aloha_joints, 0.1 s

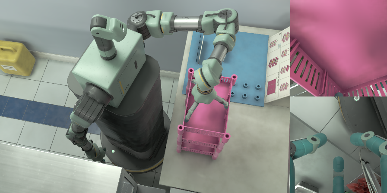R joints -26 11 -9 38 -140 17 118, -71 -290 479, -3 7 -100, 89 46 0, 40, tips 0 -28 147, 24 14 147, -24 14 147. L joints 105 20 -83 107 -116 121 63, 423 38 1229, 2 0 -100, 96 27 2, 142, tips 0 97 135, 89 -52 133, -90 -51 133. Torso joints 503. Base. Camera 525 -447 2428, -25 31 -92, 88 47 -8
[1.827, 0.345, -1.440, 1.865, -2.022, 2.108, 1.099, 1.00, 0.000, 0.097, 0.135, 0.089, -0.052, 0.133, -0.090, -0.051, 0.133, -0.455, 0.194, -0.151, 0.659, -2.450, 0.303, 2.058, 0.28, 0.000, -0.028, 0.147, 0.024, 0.014, 0.147, -0.024, 0.014, 0.147, 0.503, 0.000, 0.000, 0.000]

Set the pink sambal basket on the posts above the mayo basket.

[1.808, 0.347, -1.446, 1.880, -2.036, 2.095, 1.115, 1.00, 0.000, 0.114, 0.123, 0.094, -0.062, 0.125, -0.095, -0.062, 0.125, -0.455, 0.194, -0.151, 0.658, -2.450, 0.303, 2.058, 0.28, 0.000, -0.028, 0.147, 0.024, 0.014, 0.147, -0.024, 0.014, 0.147, 0.503, 0.000, 0.000, 0.000]
